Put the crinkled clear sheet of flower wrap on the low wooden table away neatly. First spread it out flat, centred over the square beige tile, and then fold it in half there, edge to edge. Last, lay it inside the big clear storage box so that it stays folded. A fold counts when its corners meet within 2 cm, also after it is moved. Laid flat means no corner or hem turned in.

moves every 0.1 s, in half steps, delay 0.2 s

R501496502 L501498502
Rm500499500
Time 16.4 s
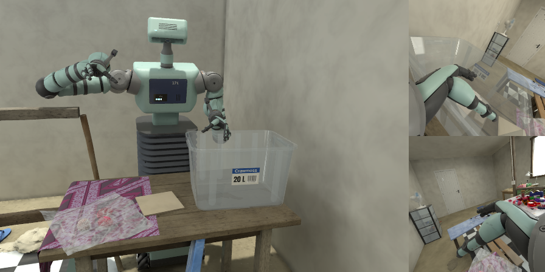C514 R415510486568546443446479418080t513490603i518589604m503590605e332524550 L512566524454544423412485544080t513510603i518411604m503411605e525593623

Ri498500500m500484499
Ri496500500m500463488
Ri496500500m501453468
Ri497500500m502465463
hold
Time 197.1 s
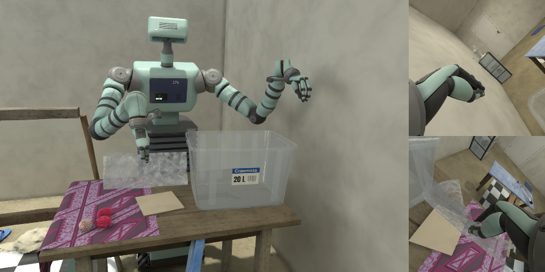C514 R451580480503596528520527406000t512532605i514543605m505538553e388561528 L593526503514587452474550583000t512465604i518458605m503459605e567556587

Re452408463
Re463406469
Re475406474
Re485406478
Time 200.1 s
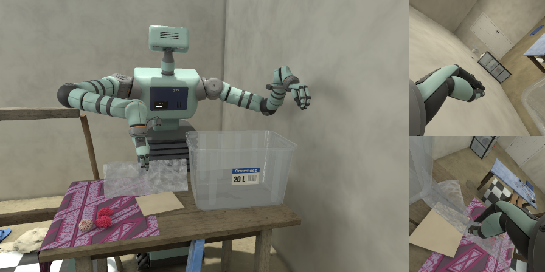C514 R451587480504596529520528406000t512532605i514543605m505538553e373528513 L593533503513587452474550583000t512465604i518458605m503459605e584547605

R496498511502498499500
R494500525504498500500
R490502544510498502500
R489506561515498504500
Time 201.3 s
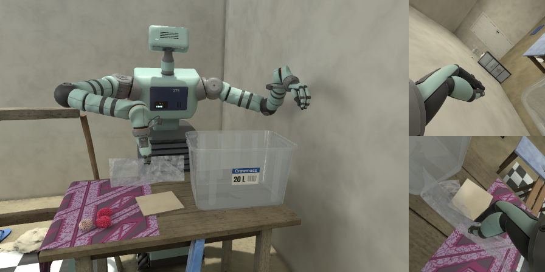C514 R447593508496585553522553418000t512532605i514543605m505538553e370528514 L593533503513587452474550583000t512465604i518458605m503459605e584547605

R506530475519500507500
R508526470516500506500
R508520465512500503500
R509512463510500502500
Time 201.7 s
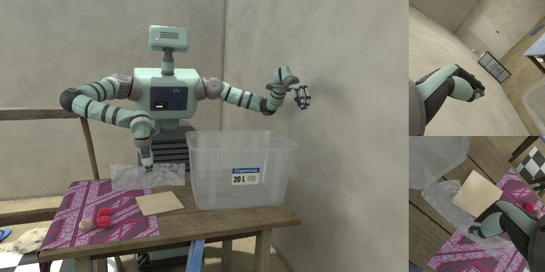C514 R449600505491574567520567428000t512532605i514543605m505538553e377533512 L593533503513587452474550583000t512465604i518458605m503459605e584547605

R511508462507500501500
R511508462505500502500
R509508463505500502500
R509508463505500502500
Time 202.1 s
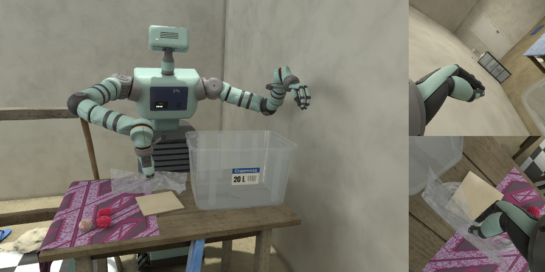C514 R451603497490569571519572433000t512532605i514543605m505538553e383536511 L593533503513587452474550583000t512465604i518458605m503459605e584547605

R511510462505500502500
R509510463505500502500
R508506470
R505504478503500501500
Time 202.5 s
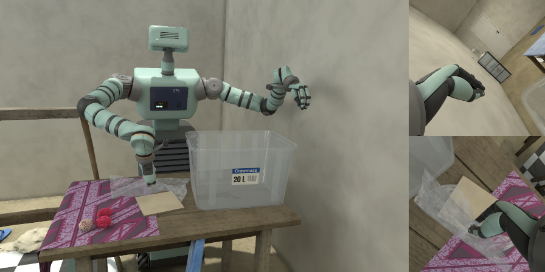C514 R453605488489565575518576437000t512532605i514543605m505538553e392539510 L593533503513587452474550583000t512465604i518458605m503459605e584547605

R501500488
hold
hold
hold
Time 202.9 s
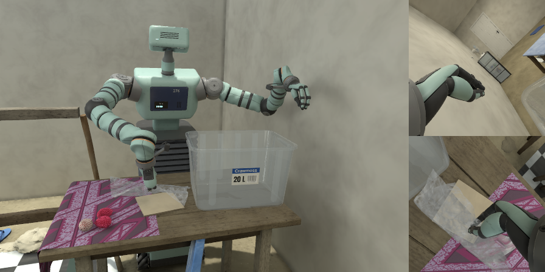C514 R455607484488563577517577439000t512532605i514543606m505538553e399541510 L593533503513587452474550583000t512465604i518458605m503459605e584547605

R496504506502500499500 Lt500498499
R494512511503500501500
R493516514505500502500
R493520514507500501500
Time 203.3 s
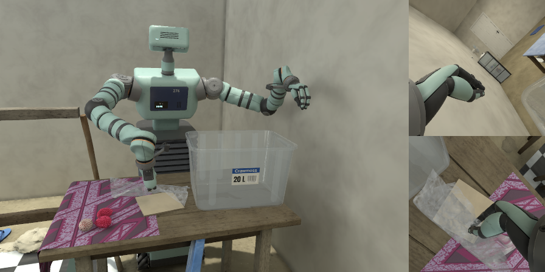C514 R454608485488562577517578440000t512532605i514543606m505538553e399541511 L593533503513587452474550583000t512465604i518458605m503459605e584547605

R494522511507500501500
R495522509508500503500
R495520509508500503500
R495516509t501512496i502488495
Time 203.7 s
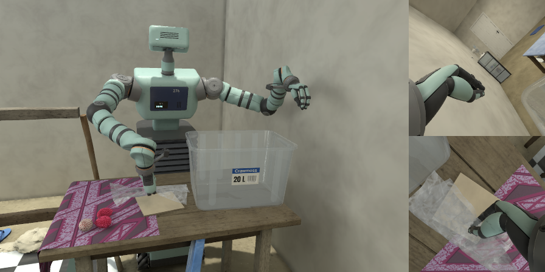C514 R453613487487557581515582444000t512532605i514543606m505538553e401545512 L593533503513587452474550583000t512465604i518458605m503459605e584547605

Rt501508497i501493497m500499502
R497500504500500500500t501500499i500502499m500500505
Rt500494500i499508500m500498507
Rt500493500i499509500m500499507 Lt501497500
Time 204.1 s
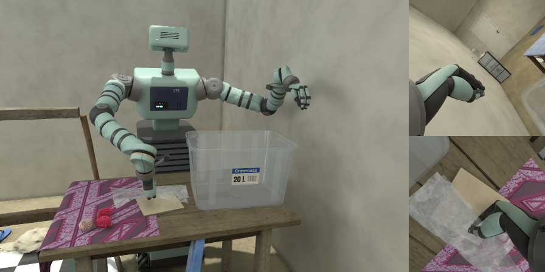C514 R453616488487556582515583446000t512533604i514544605m505537555e402547512 L593533503513587452474550583000t512465604i518458605m503459605e584547605

Rt500494500m500500505
Rt500497500m500500502 Lt501497499
Ri500501500m500500501
hold
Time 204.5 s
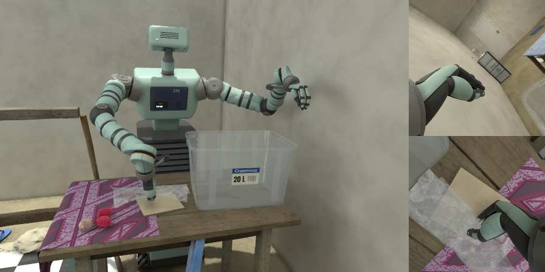C514 R453616488487556582515583446006t512526604i513553605m505537562e402547512 L593533503513587452474550583000t512465604i518458605m503459605e584547605

R498500501
R498504501497500499500
R497506504495500498500
R497504504495500498500
hold
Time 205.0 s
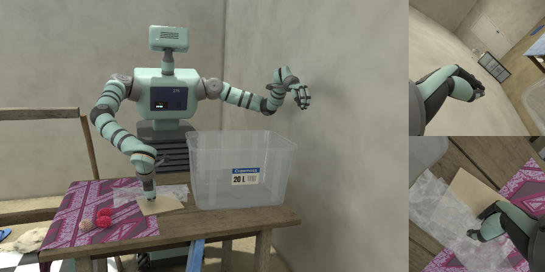C514 R453617488487557581515582445006t512525604i513553605m505536562e402547512 L593533503513587452474550583000t512465604i518458605m503459605e584547605

hold
hold
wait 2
R499498494497500499500
R502498486495500498500
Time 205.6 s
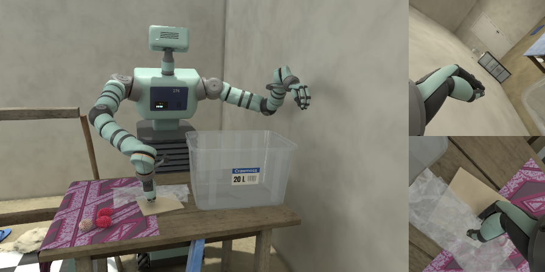C514 R453618488487558580516581444006t512525604i513553605m505536562e401547512 L593533503513587452474550583000t512465604i518458605m503459605e584547605

R506498480493500499500
R506498475492500497500
R503492474489500496500
R502482475488500497500
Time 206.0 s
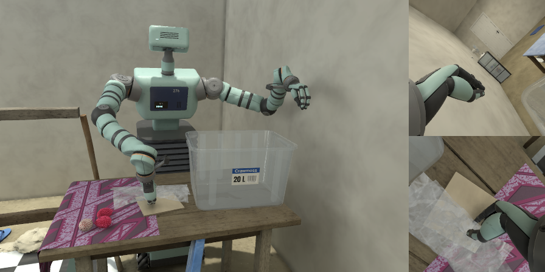C514 R454618483488562578517578440006t512525604i513553605m505536562e405548513 L593533503513587452474550583000t512465604i518458605m503459605e584547605

R493464477485500496500
R489450481481500493500
R478442486481500493500
R469438490485500496500
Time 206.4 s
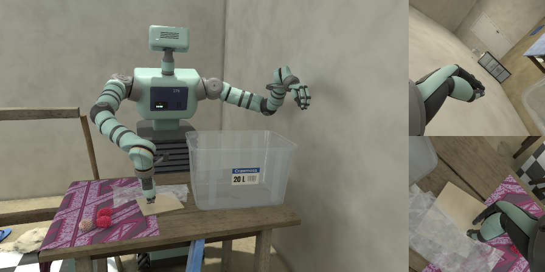C514 R454612477490571570519570432006t512525604i513553605m505536562e400543511 L593533503513587452474550583000t512465604i518458605m503459605e584547605

R456436496488500497500
R447434500489500496500
R446434503491500495500
R451440503492500497500
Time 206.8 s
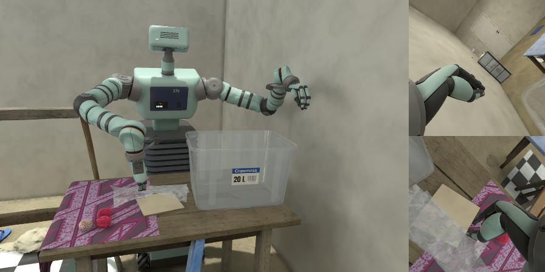C514 R447601476492578563521563425006t512525604i513553605m505536562e389537510 L593533503513587452474550583000t512465604i518458605m503459605e584547605

R463456502495500498500
R478472501497500499500
R490486502
hold
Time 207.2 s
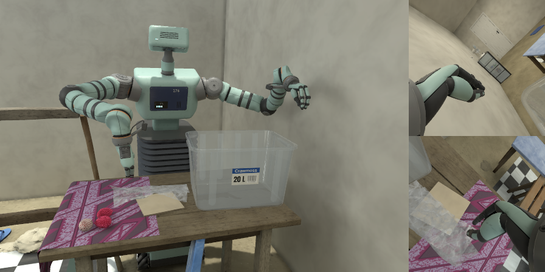C514 R438589476494582558522557421006t512525604i513553605m505536562e375529513 L593533503513586452475550583000t512465604i518458605m503459605e584547605

hold
hold
Re509484496
Re513466494
Re515458495
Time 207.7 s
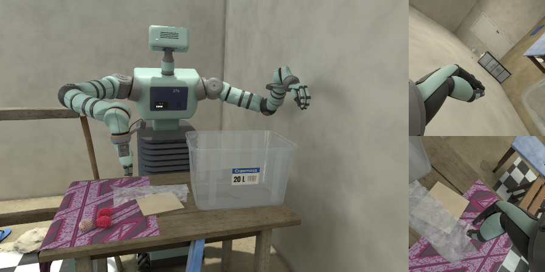C514 R437589476494581558522558421006t512525604i513553605m505536562e374527513 L593533503513587452475550583000t512465604i518458605m503459605e584547605

Re518458496
Re520458495
Re522462496
L498496501
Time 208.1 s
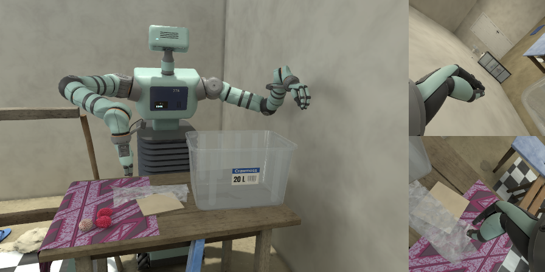C514 R437589476494581558522558421006t512525604i513553605m505536562e377517512 L593533503513586452474550583000t512465604i518458605m503459605e584547605

hold
R496498502
hold
hold
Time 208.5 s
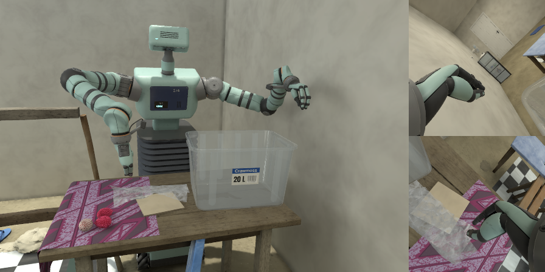C514 R437589476494581558522558421006t512525604i513553605m505536562e378514512 L593533503513587452474550583000t512465604i518458605m503459605e584547605

R500500513497500499500
R505502529493500499500
R509506551488502497500
R512512574483502497500e480482509
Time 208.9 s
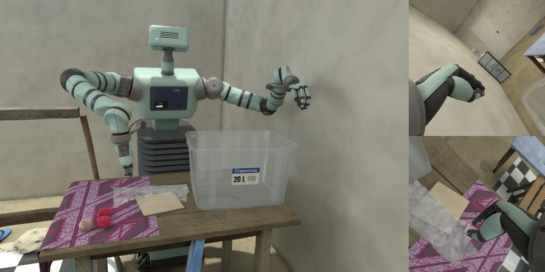C514 R438590477494582557522556420006t512525604i513553605m505536562e377513512 L593533503513587452474550583000t512465604i518458605m503459605e584547605

R515516588480500496500e482484508
R517518594480500494500e489492505
R516524585482500495500
R511528575485500496500
